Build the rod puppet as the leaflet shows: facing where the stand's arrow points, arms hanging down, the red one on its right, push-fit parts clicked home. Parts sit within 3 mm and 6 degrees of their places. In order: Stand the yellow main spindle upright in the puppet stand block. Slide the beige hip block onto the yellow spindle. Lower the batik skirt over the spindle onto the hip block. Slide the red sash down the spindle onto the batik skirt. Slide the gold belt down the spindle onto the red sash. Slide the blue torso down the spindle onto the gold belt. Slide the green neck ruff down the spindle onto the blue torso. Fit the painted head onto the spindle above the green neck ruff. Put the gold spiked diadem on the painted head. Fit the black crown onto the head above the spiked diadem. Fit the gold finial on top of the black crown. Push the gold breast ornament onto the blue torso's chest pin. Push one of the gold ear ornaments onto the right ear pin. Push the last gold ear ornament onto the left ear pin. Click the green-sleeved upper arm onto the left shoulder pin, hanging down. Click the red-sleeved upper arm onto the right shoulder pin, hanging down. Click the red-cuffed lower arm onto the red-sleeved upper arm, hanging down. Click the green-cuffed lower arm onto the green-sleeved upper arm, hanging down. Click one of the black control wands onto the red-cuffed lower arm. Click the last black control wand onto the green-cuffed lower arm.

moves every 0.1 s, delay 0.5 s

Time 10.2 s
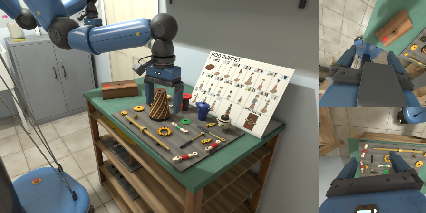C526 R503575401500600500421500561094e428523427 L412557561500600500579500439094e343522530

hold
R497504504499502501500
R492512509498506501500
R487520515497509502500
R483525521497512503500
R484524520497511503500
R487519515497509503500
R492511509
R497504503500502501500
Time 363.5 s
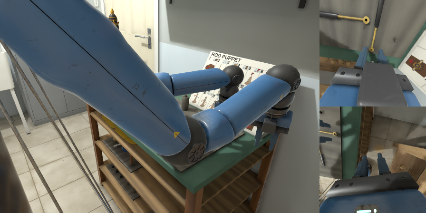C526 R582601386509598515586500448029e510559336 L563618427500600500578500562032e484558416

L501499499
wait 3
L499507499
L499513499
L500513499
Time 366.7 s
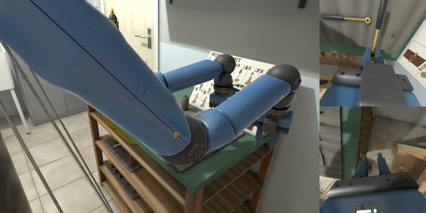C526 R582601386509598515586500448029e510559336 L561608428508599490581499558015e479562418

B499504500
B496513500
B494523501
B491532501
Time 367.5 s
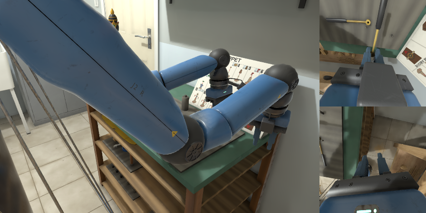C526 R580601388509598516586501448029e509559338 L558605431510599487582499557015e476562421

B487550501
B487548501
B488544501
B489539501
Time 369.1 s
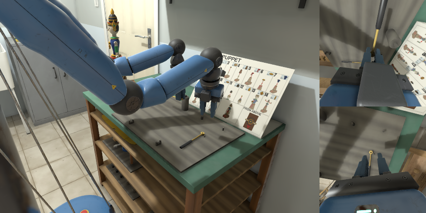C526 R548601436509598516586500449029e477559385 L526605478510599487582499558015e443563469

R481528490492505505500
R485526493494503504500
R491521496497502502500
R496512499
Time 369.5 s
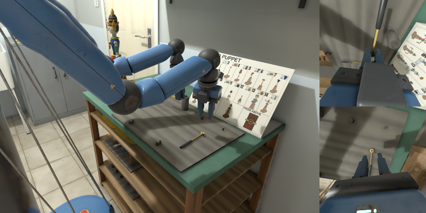C526 R546604435507599511585500447029e476559385 L525605479510599486582499558015e443562469

hold
R500500500
hold
hold
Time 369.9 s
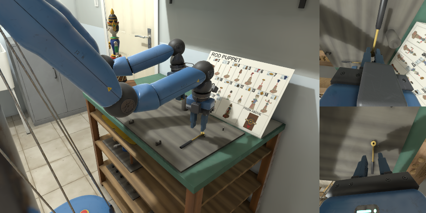C526 R539616432501600501582500442032e473561385 L525605479510599486582499558015e443563469

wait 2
R499508499499500500500
R499516499499500501500
R499517500
R499513501
R497507502
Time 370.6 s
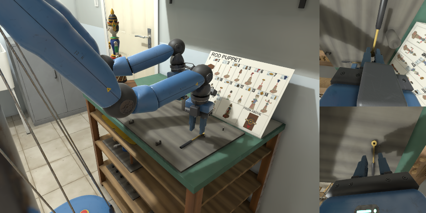C526 R538618432501600501581500442032e472561385 L525605479510599486582499558015e443563469

R495502503
R493500504
R493500504
R494500504
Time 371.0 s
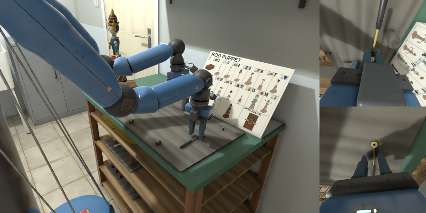C526 R538623431500600500581500442032e473561385 L525605479510599486582499558015e443563469

R494499504
R496498505
R499496506
R506490507
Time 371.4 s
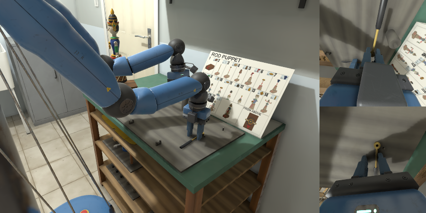C526 R536625433500600500581500442032e472562386 L525605479510599486582499558015e443563469

R513485508
R515483509
R513485508
R507491505
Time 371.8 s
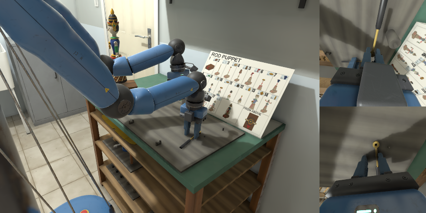C526 R534625435500600500581500442032e470562386 L525605479510599486582499558015e443563469

R502497501
hold
hold
hold
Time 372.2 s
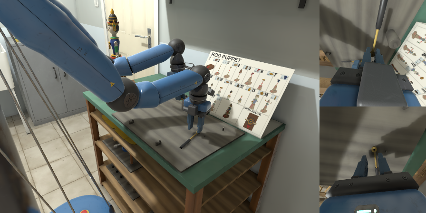C526 R538620438500600500581500442032e475558390 L525605479510599486582499558015e443562469

hold
hold
R500507500500503500500
R501513499500505499500
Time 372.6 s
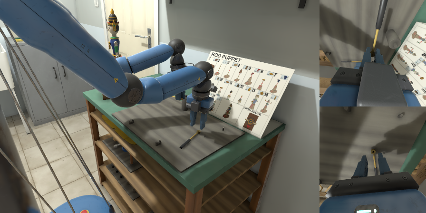C526 R540617439500600500581500442032e477556391 L525605479510599486582499558015e443563469

R501513499500504499500
R501511499500502500500
R501510500
R500509500
R500505500
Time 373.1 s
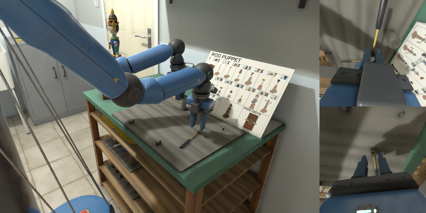C526 R540620439500600500580500439032e477556391 L525605479510599486582499558015e443562469

hold
hold
R499500500500500500468
R499500500
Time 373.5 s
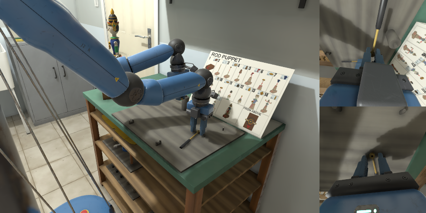C526 R541625439500600500578500437032e477556391 L525605479510599486582499558015e443563469

hold
hold
hold
hold
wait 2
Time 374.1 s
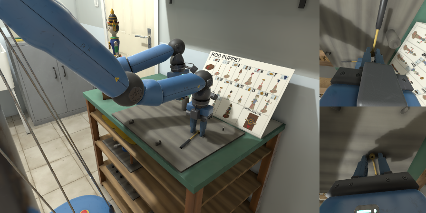C526 R541626439500600500578500437032e477556391 L525605479510599486582499558015e443563469

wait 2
R500489500 L492496493498500498500
R500478499501500499500 L484493485495500497500
R499475493504498497500 L476490477493499495500
R499476487507495495500 L470487471491499494500
R500478481509493494500 L466486468490500493500
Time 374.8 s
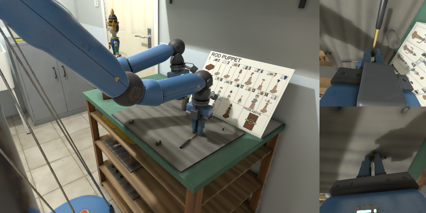C526 R541626439500600500578500437015e477556391 L525605479510599486582499558015e443563469

R500480477511492493500 L466486467490500493500
R499481477513491492500 L466486467490500493500
R499481478513491492500 L466485468489500493500
R500480478513491493500 L466485468489500493500
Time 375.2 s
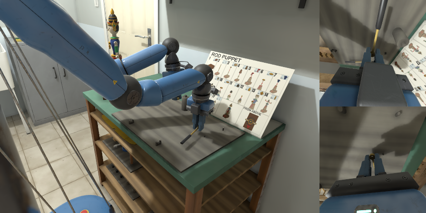C526 R541618438503600503579500438015e475558389 L519602473515597480581499558015e435567467

R499480478513491494500 L466485468489500493500
R499481478513491494500 L468486469490499494500
R499482480513492495500 L470487471491500494500
R499486485510494496500 L477490478493500495500
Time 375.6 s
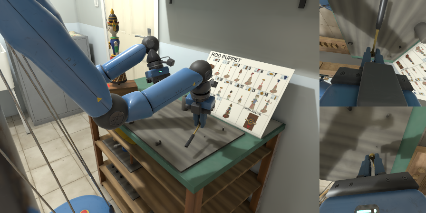C526 R540609429512597520586500448015e466567377 L504596459526591467581499559015e417574462

R499490489507496497500 L484493485495500497500
L492496493497500498500
R500499499501499500500 L498499498
hold
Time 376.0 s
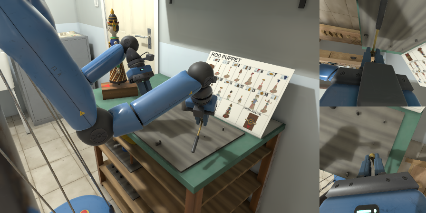C526 R540601421517591538591500459015e459572367 L491590447534582455580499560015e399577458

hold
hold
B499502500
B498507500
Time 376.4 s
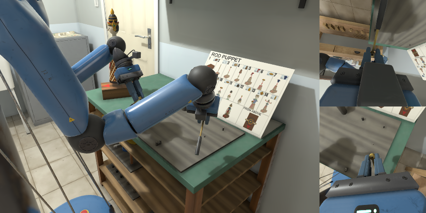C526 R539595414519583552594499466015e456573363 L481586438540575448580499560015e388577456

B496512500
R499499502 B494517500
B493522500
B492526500
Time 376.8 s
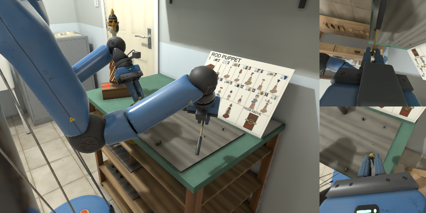C526 R540595414518583552594500467015e456573363 L482586438540575447580500560015e388577456

B490530500
B488534500
B487538500
B486542501
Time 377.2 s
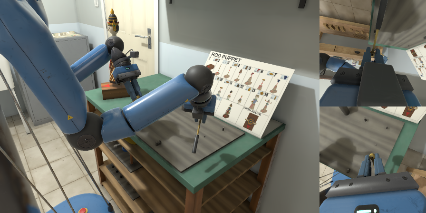C526 R537596418518583552594500467015e453573367 L479586442540575448580500560015e384577460

B485545501
B485547500
B484549500
B483551500
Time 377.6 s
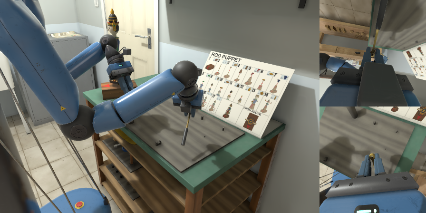C526 R528596429518583552594500467015e445573378 L470586453540575448580500560015e376577471

B483552500
B482553501
B482553501
B482553500
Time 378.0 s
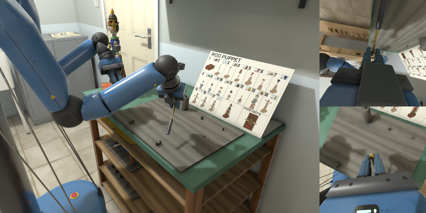C526 R515595446518583552594500467015e432573394 L457586470540575448580499560015e363577487

B483553500
B483552501
B483550501
B484548500
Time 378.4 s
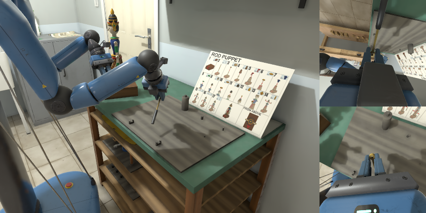C526 R500595465518583552594500467015e417573414 L442586489540575448580499560015e348577506

B485546500
B486543500
B487540500
B488537500
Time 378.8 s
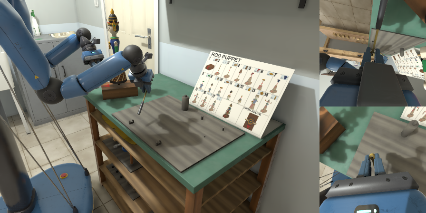C526 R485595485518583552595500467015e402573433 L427586509540575448580499560015e333577526

B489532501
B490528501
B492524500
B494520500
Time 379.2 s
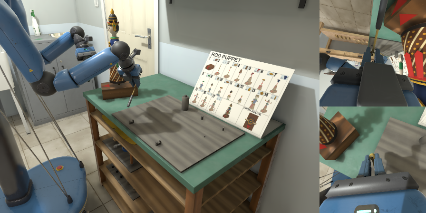C526 R471595502518583552595500467015e389573450 L413586526540575448580499560015e319577543

B495515500
B496510500
hold
hold
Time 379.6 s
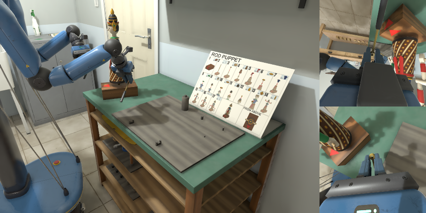C526 R462595515518583552595500468015e379573463 L404586538540575448580500561015e310577555

hold
hold
hold
hold
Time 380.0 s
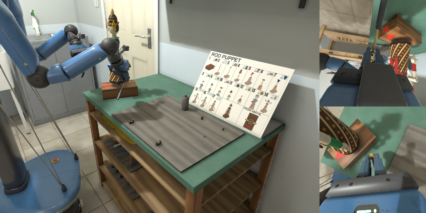C526 R457595521518583552595500467015e374573469 L399586544540575448580500561015e305577561

hold
hold
hold
R500499500503498499500 L506500504497502498500
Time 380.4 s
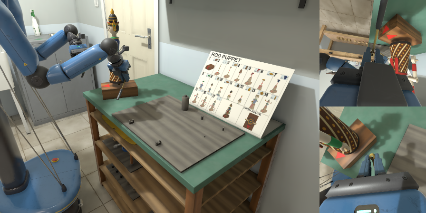C526 R457595520518583552595500467015e374573469 L399586544540575448580499561015e305577561

R498497501507496498500 L513500509493504495500
R497497502511493497500 L519500514490505493500
R497496503513492497500 L522499517488506492500
R497495503514491497500 L524499518486507491500
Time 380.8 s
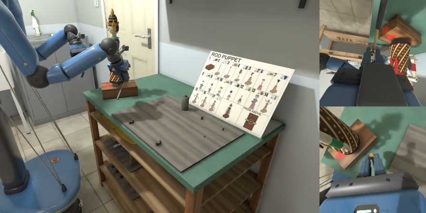C526 R457595521518583552595500468015e374573469 L399586544540575448580499561015e305577561

R497494502515491497500 L525499519486507491500
R496494502515491498500 L525499519486506492500
R496494502515491498500 L525499520486506492500
R496494502515491499500 L524499520485507492500
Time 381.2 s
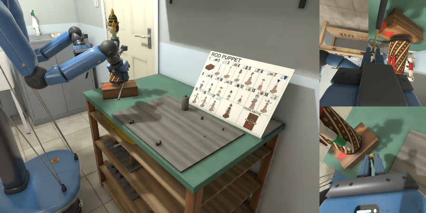C526 R457594521517577561596500473015e373574467 L404586548542567439583500556015e309577562

R495494501515491500500 L523498520485507493500
R495494501515491500500 L524498520485507494500
R495494501515491500500 L523499520485507494500
R495494500515491501500 L521500518487506495500
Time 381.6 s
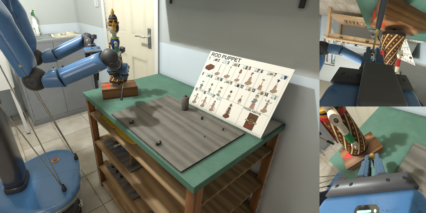C526 R455592522510561579599500487015e372574465 L415586556542546422588500547015e321577567

R495494500515491501500 L518502515488505496500
R495493500515490502500 L513506510491504498500
R495493500515490503500 L508509506495502499500
R496495499513492503500 L504507501
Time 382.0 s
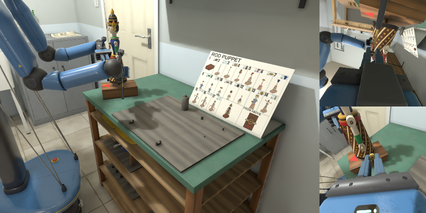C526 R453589523499541591600500501015e374574463 L426585565536521409593500537015e336573577

R496498499511494502500 L501504499500500500500
R496503500508495502500
R497507501504497501500 L500500499
R498506502
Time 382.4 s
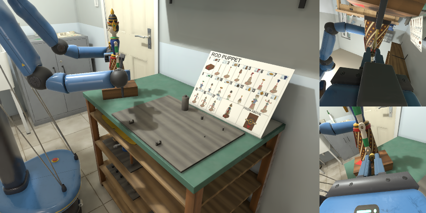C526 R451587523485519597599500515015e380572462 L434586571529502404596500529015e351565587

R499503502500499500500
hold
R500500501500500500500
hold
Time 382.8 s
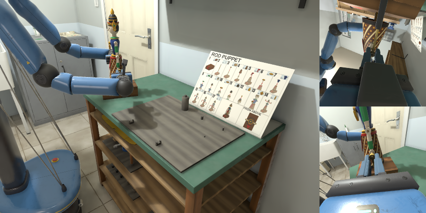C526 R449586523475501597597500525015e386569463 L435588572528500404596500528015e354563588

hold
hold
hold
hold
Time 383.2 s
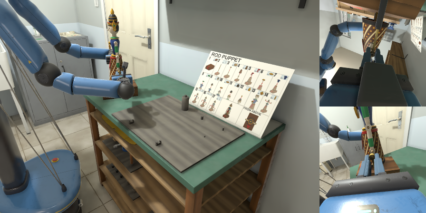C526 R449588524473500596596500527015e387569463 L436588572528500404596500528015e354563588

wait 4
L499500501
R499500500
hold
hold
R500499500
R500499501 L500499499500501500500
R499499505 L501498495
R497498510 L502497490500501499500
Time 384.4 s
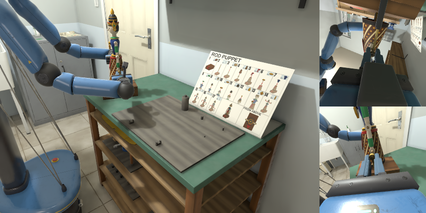C526 R449588524473500596596500527015e387569463 L435588572529500404596500529015e354563588

R496498511500500499500 L502497489
R497498509 L502497491500500499500
R498499507 L502499493
R498501505 L501501495
R499502504 L501501496
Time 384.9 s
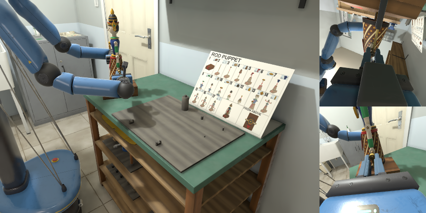C526 R448588525473500596596500527015e387569463 L436588570527500404596500527015e354563588

R499501504 L501501496
R499500503 L501501496
R498500503 L501500496
R498500504 L501499495
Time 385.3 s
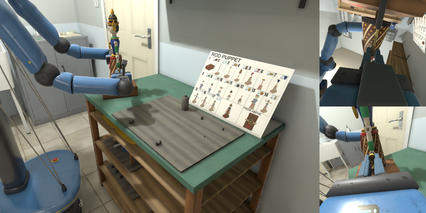C526 R447587529473500596596499527015e386569465 L437587567527500404596499527015e354564586

R498499505 L501499496
L500499498
hold
L500500498
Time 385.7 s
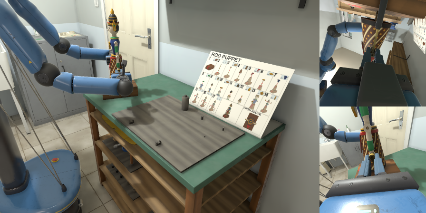C526 R447588531473500596596499527015e385569465 L437588565527500404596499527015e354564585

hold
hold
hold
R500501501 L500500500
R500501500500500500511 L500501500501500500511
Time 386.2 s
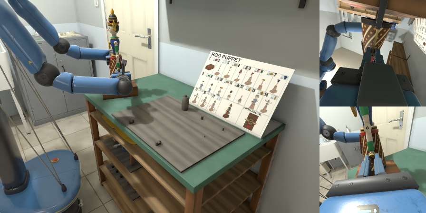C526 R447588532474500596596499526015e385570466 L437587564527499404596499527015e354564584

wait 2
L500500500
R500500499
R500499494 L499499506
R501498489 L498498511
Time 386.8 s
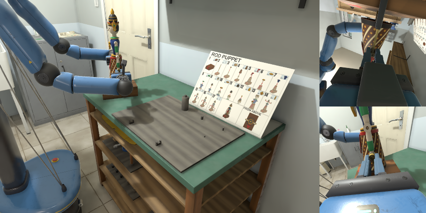C526 R447588532473500596596499527015e385570466 L437588564527500404596499527015e354564585

R501499492 L498498508
hold
hold
hold
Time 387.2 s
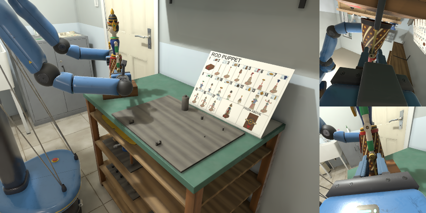C526 R447588532473500596596499527026e385570466 L437588564527500404596499527026e354564584

hold
hold
R500499500500500500482 L500500500500500500482
hold
